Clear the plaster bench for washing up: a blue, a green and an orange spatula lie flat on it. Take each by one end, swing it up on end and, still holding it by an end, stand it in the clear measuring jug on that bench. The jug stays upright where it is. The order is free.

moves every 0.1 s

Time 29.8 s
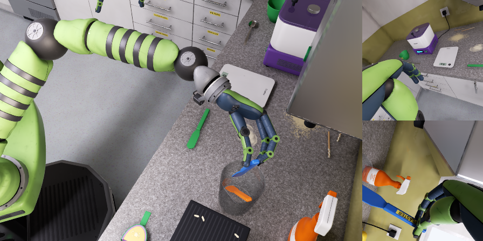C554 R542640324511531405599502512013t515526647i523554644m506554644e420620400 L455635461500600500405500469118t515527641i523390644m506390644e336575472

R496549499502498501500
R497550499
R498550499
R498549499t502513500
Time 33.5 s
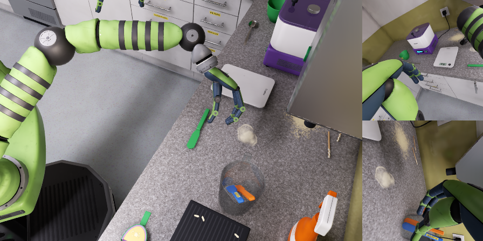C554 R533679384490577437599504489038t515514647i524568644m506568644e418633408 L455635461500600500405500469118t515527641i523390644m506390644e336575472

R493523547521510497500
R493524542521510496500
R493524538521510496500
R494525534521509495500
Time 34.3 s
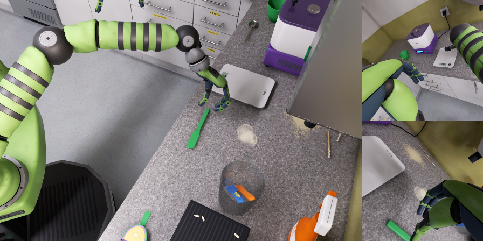C554 R529698413490598484595505468038t515514647i524568644m506568644e416634410 L455635461500600500405500469118t515527641i523390644m506390644e336575472

R496529512517508494500e491502506
R497529508512506495500
R498530504507504497500
R499527502
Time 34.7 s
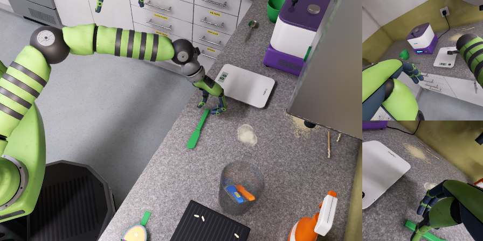C554 R528709417495600501592505461038t515514647i524568644m506568644e413636412 L455635461500600500405500469118t515527641i523390644m506390644e336575472

R499522500
R499514499
hold
hold
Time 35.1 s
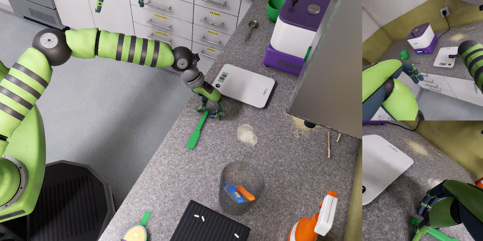C554 R528715418495600502592505461038t515514647i523567644m506567644e413638413 L455635461500600500405500469118t515527641i523390644m506390644e336575472

hold
Rt500503500i500496501m500495500
Rt500504500
Ri500495500m500494500
Rt500504500i500494500m500494500
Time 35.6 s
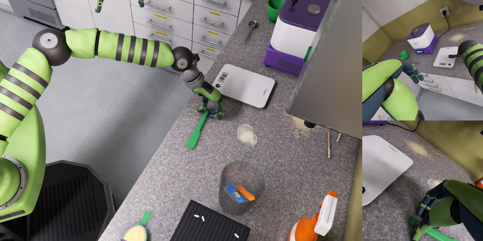C554 R528715418496600502592505461031t515517647i524564644m506562644e413638413 L455635461500600500405500469118t515527641i523390644m506390644e336575472

Rt500504500i500494500m500495500
Rt500504500i500494500m500494500
Rt500504500i499494500m500494500
Rt500504500i499494500m500494500
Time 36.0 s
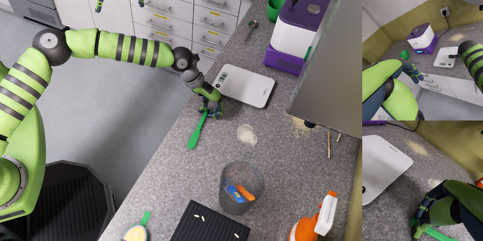C554 R528715418496600502592505461021t515520647i523557644m506555644e413638413 L455635461500600500405500469118t515527641i523390644m506390644e336575472

Rt500504500i500495500m500494500
Rt500499500i500495500m500499500
Rt500499500i500495500m500500499
Ri500495500
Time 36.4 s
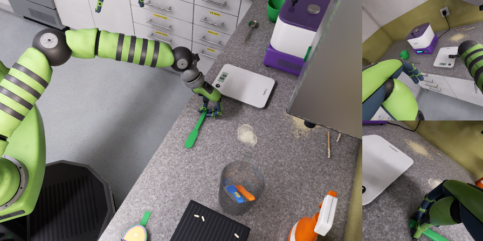C554 R528715418495600502592505461017t515520647i523552644m506552644e413638413 L455635461500600500405500469118t515527641i523390644m506390644e336575472

Rt500506500i500498499m500497499
Rt500512501i499497498m500495499
Rt501516500i498495496m500494498
Ri498494497
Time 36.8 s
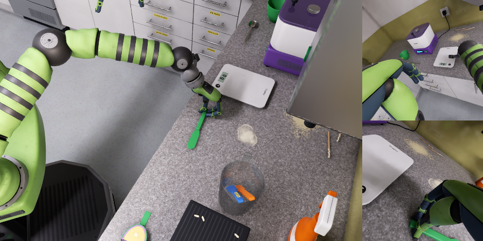C554 R528715418495600502592505461014t515522647i523551643m507551644e413638413 L455635461500600500405500469118t515527641i523390644m506390644e336575472

hold
hold
R499492498
R500482498
R500468496
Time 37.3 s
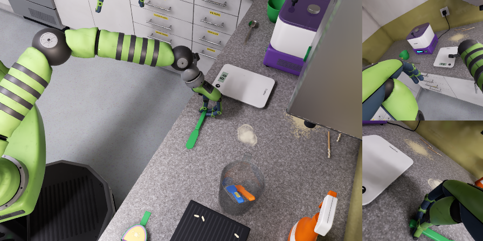C554 R528713418495600502592505461013t515523647i522551643m507551644e413637413 L456635461500600500405500469118t515527641i523390644m506390644e336575472

R501457494501500499500
R501448489503501498500e496475491
R503442485506503497500e496470487
R504441480509504496500e495466484
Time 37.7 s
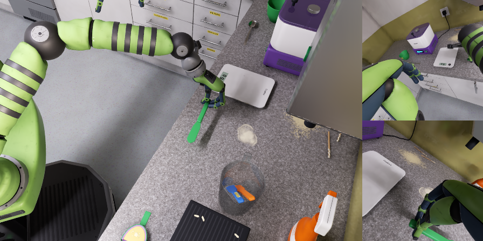C554 R529699416496600504592505460013t515523647i522551643m507551644e412628410 L455635461500600500405500469118t515527641i523390644m506390644e336575472

R505441476511505494500e495462480
R506442472513505493500e494462478
R506443468514506493500m499493497
R507444464515507492500
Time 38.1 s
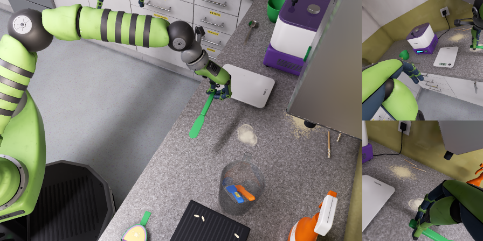C554 R532677407505598520589505455013t515523647i522551643m507551644e409615402 L455635461500600500405500469118t515527641i523390644m506390644e336575472

R508446461516507491500
R509449459516508490500
R509452457516508489500
R510456456516508488500e495469468
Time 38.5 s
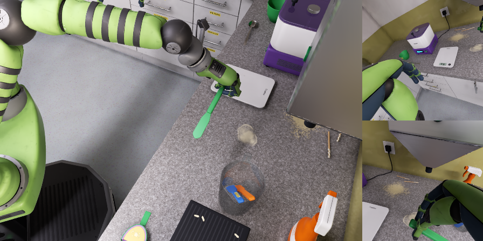C554 R536658395518591537585504448013t515523647i522551643m506551644e407601391 L455635461500600500405500469118t515527641i523390644m506390644e336575472

R510458455516508488500e495470465
R511460453516508488500e496471462
R511462451517508487500e497471457
R512466450517508486500
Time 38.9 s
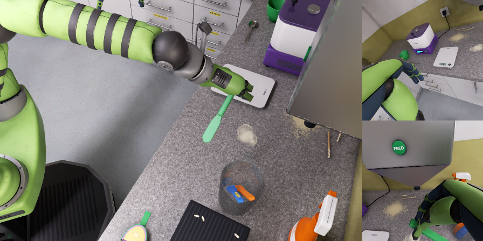C554 R541643380535578551580503441013t515523647i522551643m506551644e406591378 L455635461500600500405500469118t515527641i523390644m506390644e336575472

R512469449516508486500
R512473449515508486500
R512477451514508486500
R509483459512507488500e500482435
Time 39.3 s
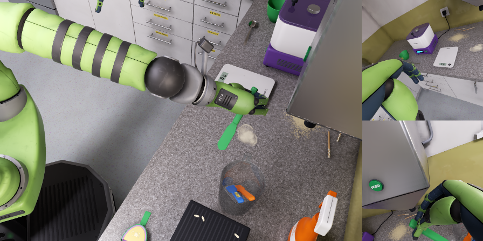C554 R546634365550563560576502435013t515523647i522551643m506551644e405581356 L455635461500600500405500469118t515527641i523390644m506390644e336575472

R507489469509505491500e501489447
R505493477506504494500e502494454
R504495480505503495500e503496457
R504495479506503495500e503499484
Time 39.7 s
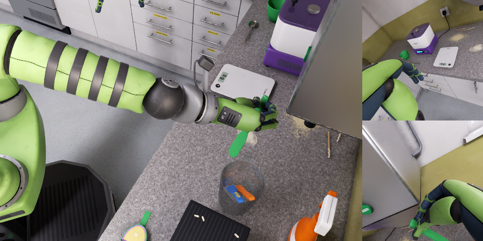C554 R550629354560549563571502430013t515523647i522551643m506551644e406578338 L456635461500600500405500469118t515527641i523390644m506390644e336575472

R506496473507504493500i500495498m500493496e508505520
R509495467508505490500e515512542
R510496463508505489500e520516541 L499500501
R510498462508505489500e523516529
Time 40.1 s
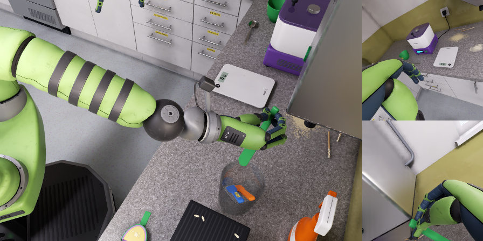C554 R554628343567538564568502427013t515523647i523551643m506551644e410580347 L456635461500600500405500469118t515527641i523390644m506390644e336575472

R507500470506504492500e520513518
R504500482e513508509
Re506504504
hold
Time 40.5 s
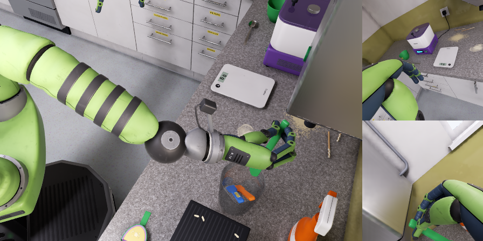C554 R556628336572530563566502425013t515523647i523551643m506551644e414584351 L456635461500600500405500469118t515527641i523390644m506390644e336575472

hold
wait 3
R498499501
hold
hold
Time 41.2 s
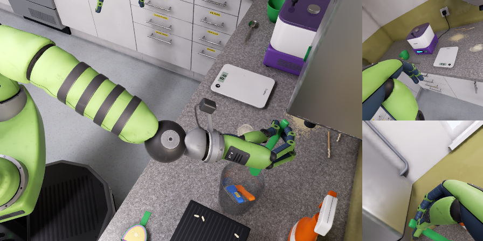C554 R556628336572530563565502424013t515523647i523551643m506551644e414584351 L456635461500600500405500469118t515527641i523390644m506390644e336575472

hold
R491500508
R484504516499501500500
R481517522499501501500
R482531521499501501500
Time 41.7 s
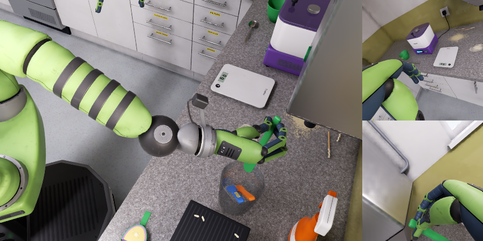C554 R552630340572530562565501424013t515523647i523551643m506551644e411584357 L455635461500600500405500469118t515527641i523390644m506390644e336575472

R488544514499501501500
R492551507
R496555502
R497556501e528529523
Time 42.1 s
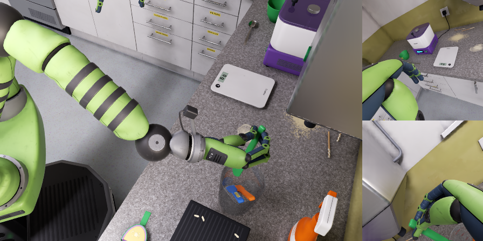C554 R549644344573532561564501423013t515523647i523551643m506551644e416592370 L456635461500600500405500469118t515527641i523390644m506390644e336575472

R498556500e528530519
R498554499e528531517
R498549499e526531516
R499542499e523529513
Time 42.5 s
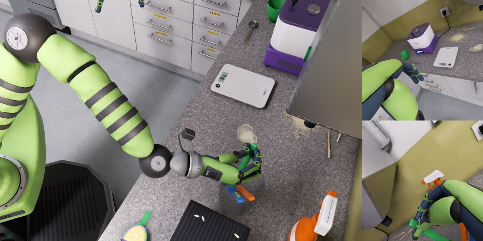C554 R549666344573531561564501423013t515523647i523551643m506551644e426602376 L456635461500600500405500469118t515527641i523390644m506390644e336575472

R499533500
R499524499
R499514500
hold
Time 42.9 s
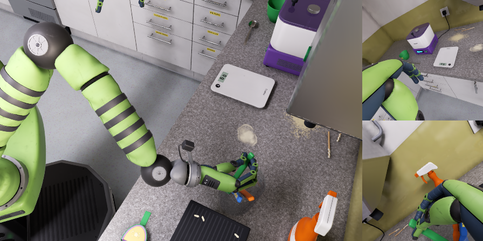C554 R549676344573531561564501423013t516523647i524551643m506550643e431609379 L456635461500600500405500469118t515527641i523390644m506390644e336575472

hold
hold
Rt500510500i499496499m499495497
Rt500503500i500499500m500498499
R499498500t500499500i500501500m500501500
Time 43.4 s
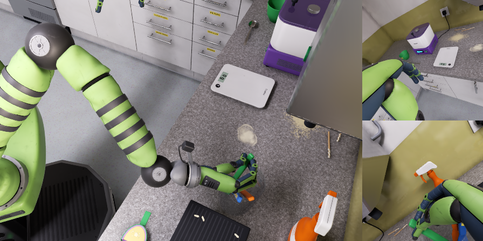C554 R549676344573532561564501423014t516523647i524552644m506551643e431609379 L456635461500600500405500469118t515527641i523390644m506390644e336575472

Rt500498500
Rt500498500i500502499m500502500
Rt500498500i500502500m500502500
Rt500494500i500507500m500507500
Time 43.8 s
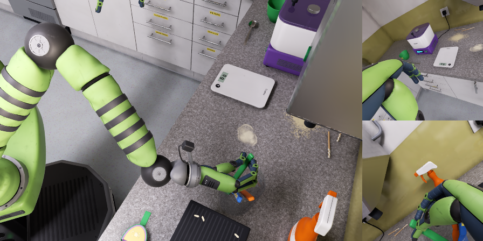C554 R549676344573532561564501423018t516520647i524554643m506553644e431609379 L456635461500600500405500469118t515527641i523390644m506390644e336575472

Rt500490499i500513500m500514500
Rt499493500
Rt499498500
Rt499501500
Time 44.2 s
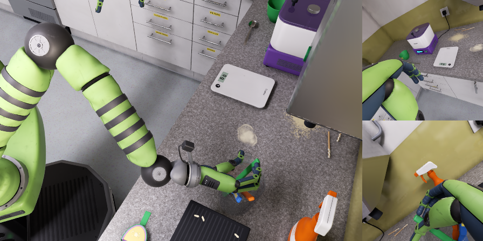C554 R549676344573532561564501423039t515512647i524566643m506567644e431609379 L456635461500600500405500469118t515527641i523390644m506390644e336575472

hold
Rt500501500
hold
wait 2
R496490497t500494499i499507500m500506500
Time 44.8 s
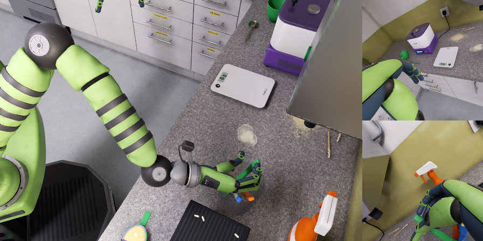C554 R549676344572532561564501423038t515514646i524567643m506567644e431609379 L456635461500600500405500469118t515527641i523390644m506390644e336575472

R492480494t500492499i499509500m500509500
R487469489
R481462485
R476459480
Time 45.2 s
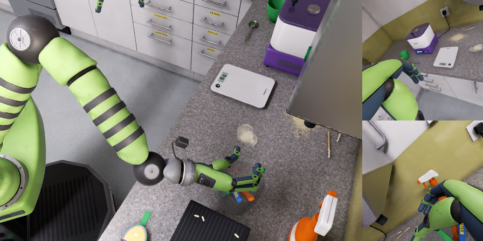C554 R545666340573532561564501423054t515507646i523575643m506576644e425602376 L456635461500600500405500469118t515527641i523390644m506390644e336575472

R473458477
R472462477
R474467479
R477474482
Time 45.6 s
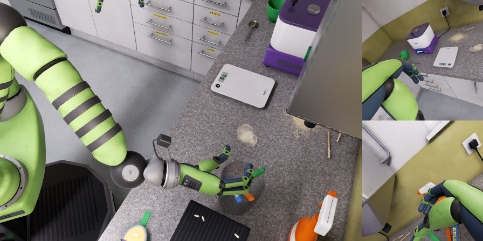C554 R536653333573532561564501423054t515507646i523576643m506576644e415590368 L455635461500600500405500469118t515527641i523390644m506390644e336575472

R482479485
R488487490
hold
hold
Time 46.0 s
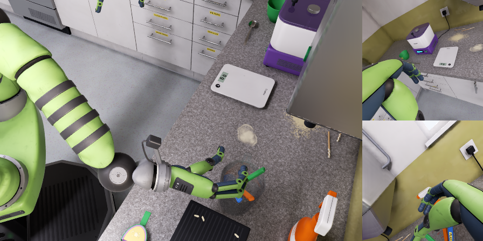C554 R532649329573532561564501423054t515507646i523576643m506576644e410586365 L455635461500600500405500469118t515527641i523390644m506390644e337575472

hold
hold
hold
hold
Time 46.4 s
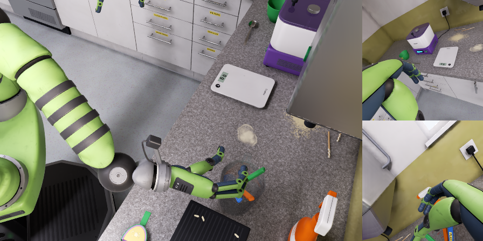C554 R532649329573532561564501423054t515507646i523576643m506576644e410586364 L456635461500600500405500469118t515527641i523390644m506390644e336575472

hold
hold
hold
hold
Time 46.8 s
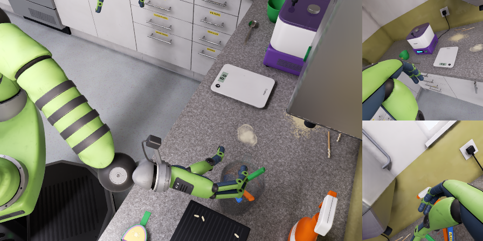C554 R532649329573532561564501423054t515507646i523576643m506576644e410586364 L456635461500600500405500469118t515527641i523390644m506390644e336575472

done
